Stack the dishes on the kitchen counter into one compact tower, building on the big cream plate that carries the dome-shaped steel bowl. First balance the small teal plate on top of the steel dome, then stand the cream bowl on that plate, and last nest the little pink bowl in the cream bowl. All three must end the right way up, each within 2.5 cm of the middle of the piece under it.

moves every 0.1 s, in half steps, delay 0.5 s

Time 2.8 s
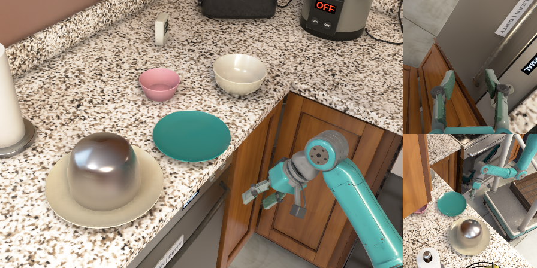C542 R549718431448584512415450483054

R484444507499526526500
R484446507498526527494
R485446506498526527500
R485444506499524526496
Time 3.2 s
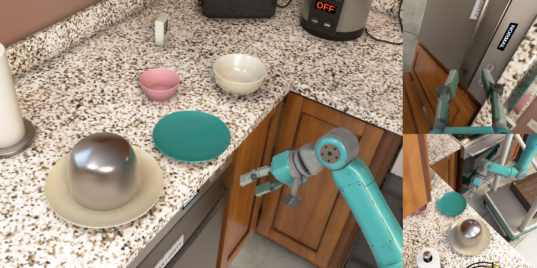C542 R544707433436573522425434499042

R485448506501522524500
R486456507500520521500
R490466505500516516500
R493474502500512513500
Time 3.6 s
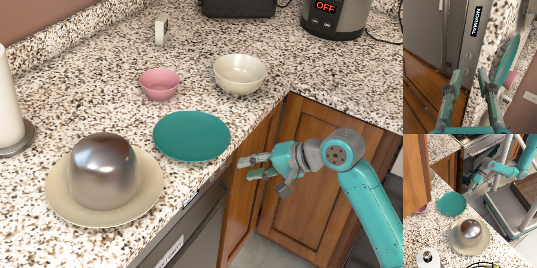C542 R541695435428560534440421514030

R497482500501508508500
R500492500500504503497
R501496498500500500497
R501498498
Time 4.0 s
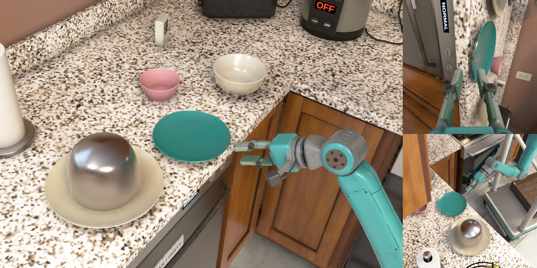C542 R537685436426549546457413523026

hold
hold
hold
hold
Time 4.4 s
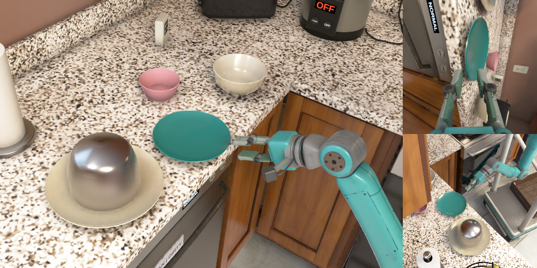C542 R536682436426546550462411525026

hold
R501496498
R503496497
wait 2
R500498500
R495504503
R488510508
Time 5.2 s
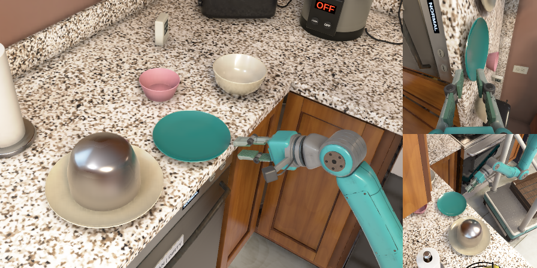C542 R536682436426546549462411525023

R477520515
R468526520
R466522521
R470512520
R477504515
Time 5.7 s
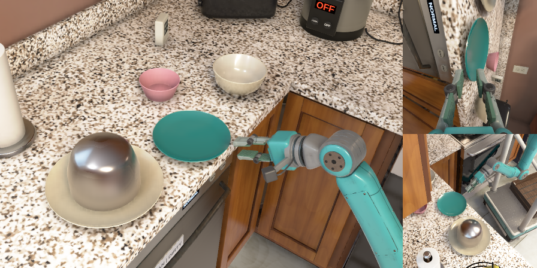C542 R536683437426546549462411525023

R484500510
R490498505
hold
hold
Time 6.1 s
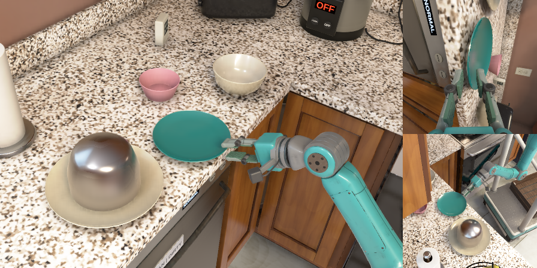C542 R529688441426546549462411525023

R501498498500500500477
hold
hold
hold
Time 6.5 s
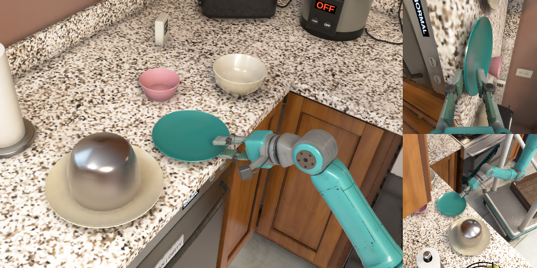C542 R525689443426546549462411525023

hold
hold
R503494500
hold
hold
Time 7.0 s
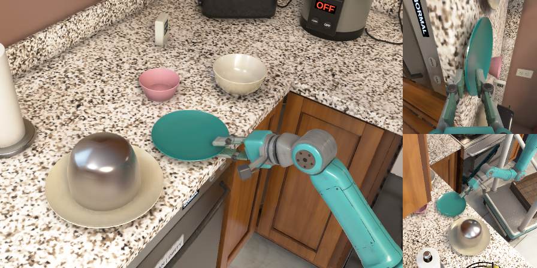C542 R525689443426546549462411525012

hold
hold
hold
R501494498
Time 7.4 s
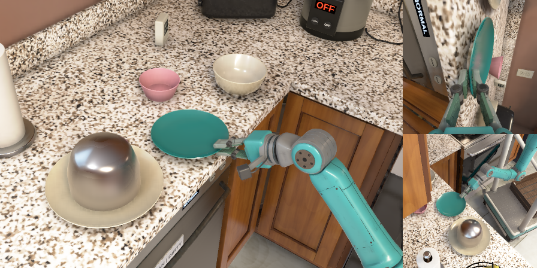C542 R525689443426546549461411526006

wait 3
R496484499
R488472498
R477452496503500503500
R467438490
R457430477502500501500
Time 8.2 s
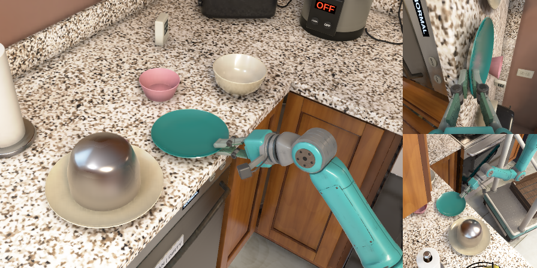C542 R525689444426547549461412526006

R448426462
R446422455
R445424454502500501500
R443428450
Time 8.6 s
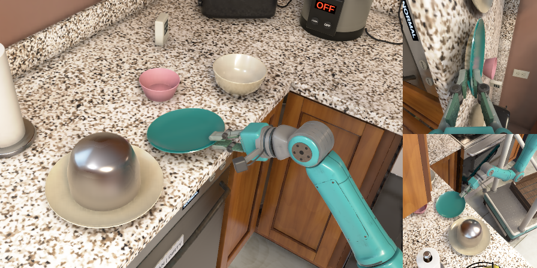C542 R521682443426546550462411525009

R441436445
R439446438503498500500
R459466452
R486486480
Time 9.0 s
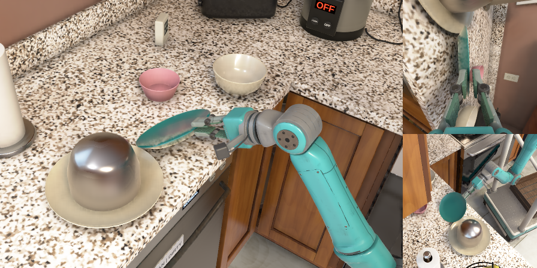C542 R510666435426545550462411524008

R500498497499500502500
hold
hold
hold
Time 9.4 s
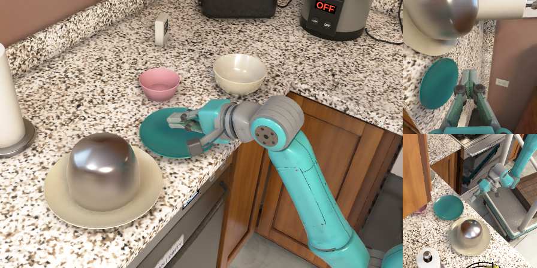C542 R497653423426544550462410523000

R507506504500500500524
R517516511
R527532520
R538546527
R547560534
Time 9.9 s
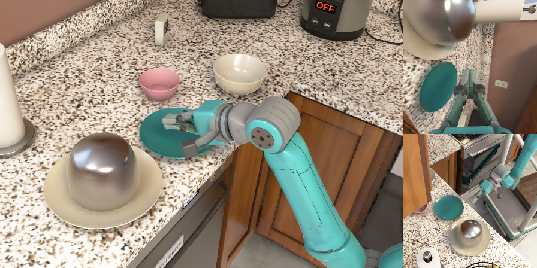C542 R496653422426544550463410523000

R553568539497500500500
R553570542
R553570542
R555570541
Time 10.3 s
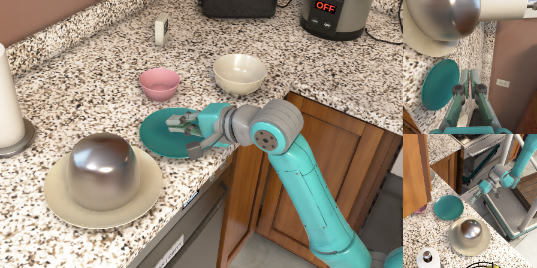C542 R499657424426544550462410523009

R550566540
R532552537498500499500
R511538533
R495518525
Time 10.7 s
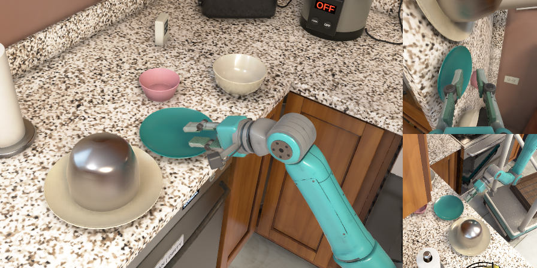C542 R509672433425545549462411524024

R487504515
R489498507
hold
hold
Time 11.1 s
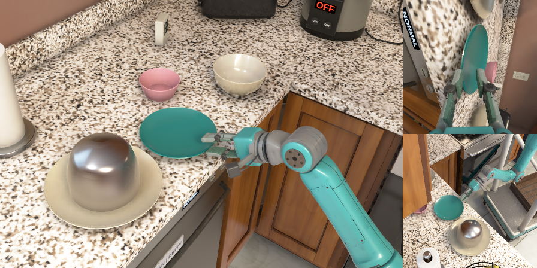C542 R519686442425545549462411525024

R501498498500500500476
hold
hold
hold
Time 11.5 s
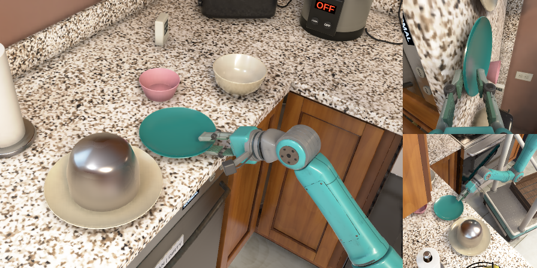C542 R517689446426546549462411525024

hold
hold
hold
hold
hold
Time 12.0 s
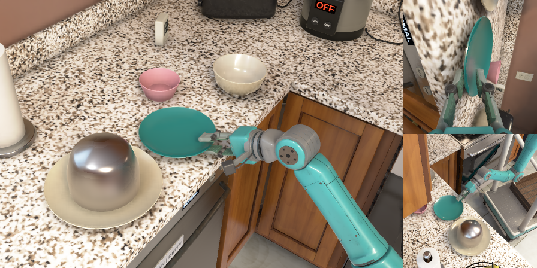C542 R517689446426546549462411525015

R500484497
R494470495
R485452490
R477436483504500501500
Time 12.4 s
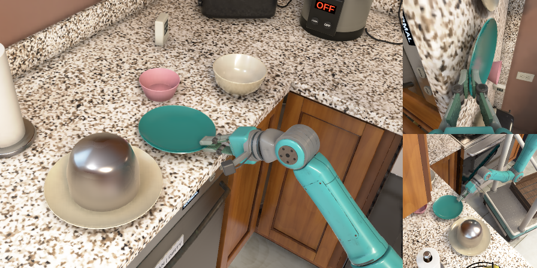C542 R517689446426547549461412526004

R469426469
R461422457504500501500
R456422450
R456422447503498500500
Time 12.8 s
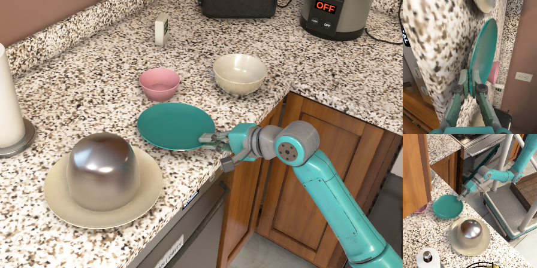C542 R516685445426547549461412526004

R455426444503498500500
R454432440
R449444433504500501500
R446456428
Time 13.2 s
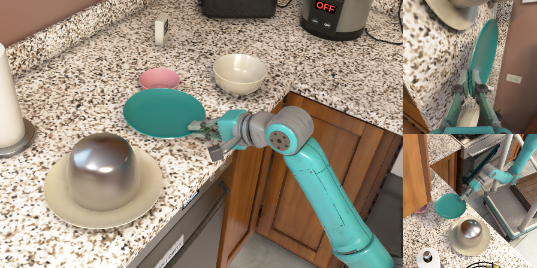C542 R508670438427546550460411524004

R445472422503498500500
R446486421503498500500
R453496429503498500500
R461500438
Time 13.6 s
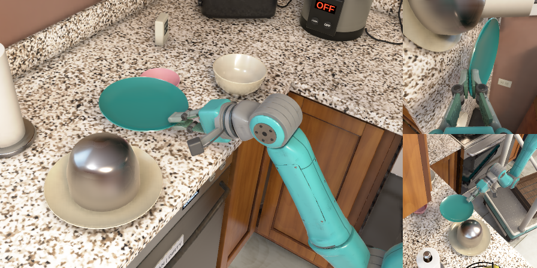C542 R498656426427547551459412523004

R474504457
R483506473
R495502488502500501500
hold
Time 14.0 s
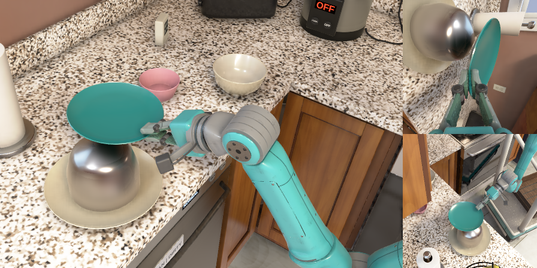C542 R486651409428547551457412521003

hold
R503496500
hold
hold
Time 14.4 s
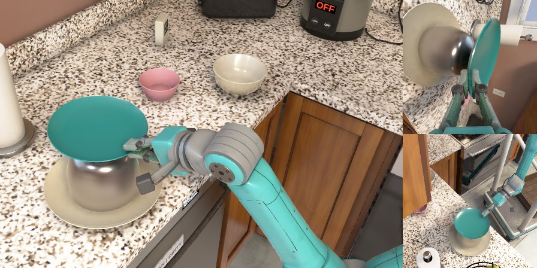C542 R480653401428548551457412521003

hold
R504498501
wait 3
R503496500502500501500
R503500500500500497500
R501506498498500496500
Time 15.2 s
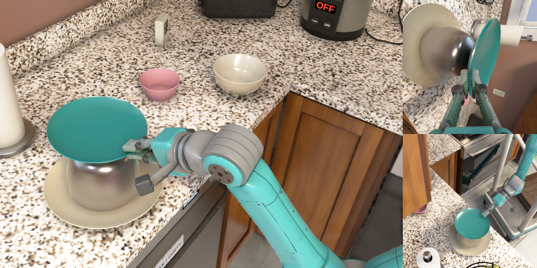C542 R480653401428548551457412521003

R501508498497502497500
R504510498498502499500
R503510500500500497518
R503506500
hold
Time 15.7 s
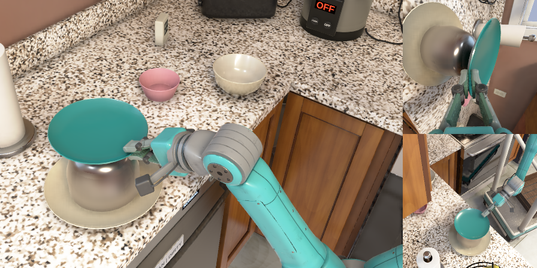C542 R480654401430550551455414522003

R503496500500500503500
hold
hold
hold
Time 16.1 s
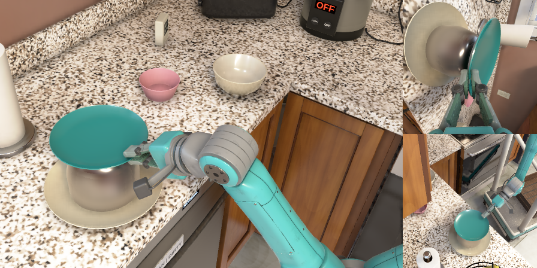C542 R480657401432553550452416524003

hold
R512490492
R524482484
R542476488497502500500
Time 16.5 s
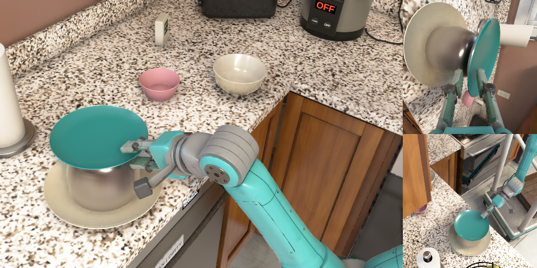C542 R480657401431552550453415524024

R556476502492504501503
R559488539484506500503
R556506576479510500500
R555514593476512503500
R556514595476512503500
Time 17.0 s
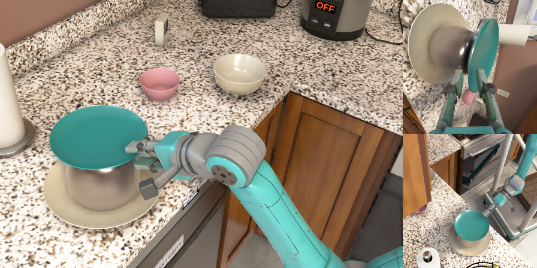C542 R483655399431552550453415524024

R556516595475512502500
R555514593475512502503
R555514593476512501500
R555514593477512502500
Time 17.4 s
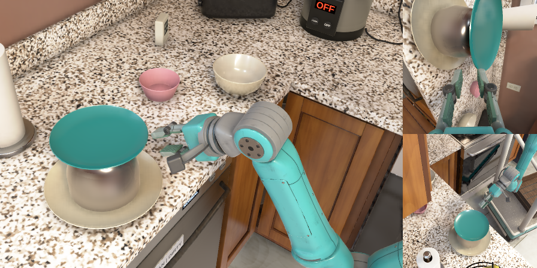C542 R495654410433558547456418537027

R555514593476512503500
R555514593475512502503
R555514593476512501500
R555514593477512502500
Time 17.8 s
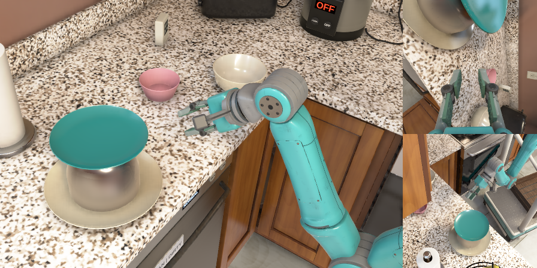C542 R507658431436565541461426555030

R555514590476512503500
R555514590476512503503
R553512592477512502500
R553512592477512502500
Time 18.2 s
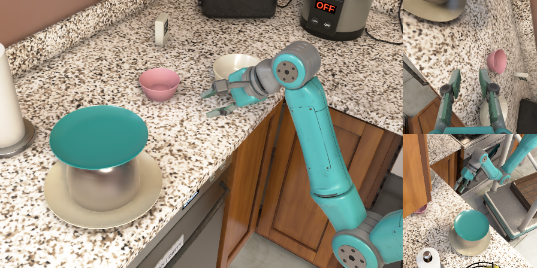C542 R518662452438571534468438571033

R550512584479512500500
R544510571482510500500
R531506550487508502500
R520504532493504502503
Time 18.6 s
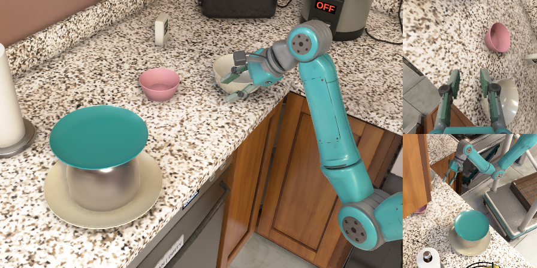C542 R530666472439575526476451584036

R510500516497502500503
R505498504500502500503
R500498497500500500500
hold
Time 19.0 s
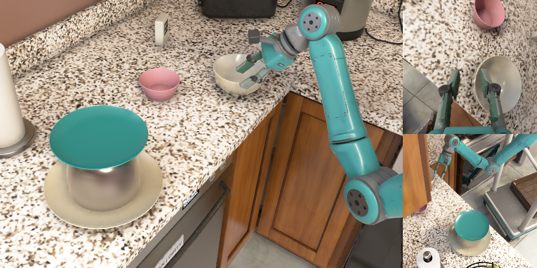C542 R540668489440578518483465592036

hold
R501498498
hold
hold
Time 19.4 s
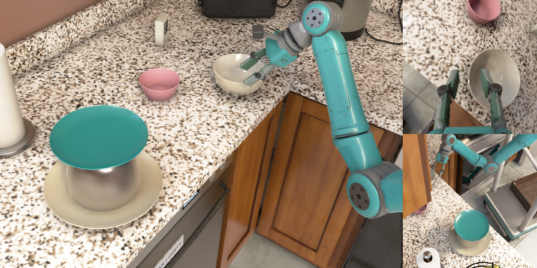C542 R542669493440578518485467593039

hold
hold
R501496496
R500496494
R500498497
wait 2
R502504501
R500516506
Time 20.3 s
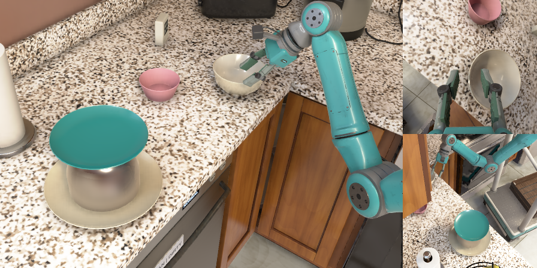C542 R541669492440578517484467593039

R499528510
R498538514
R500540516
R500538513
R501528508
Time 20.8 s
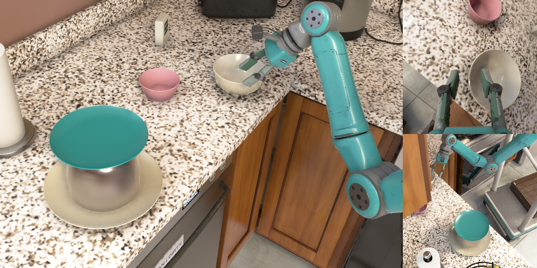C542 R541670493440578517484467593039

R500520506
R500508503
hold
hold
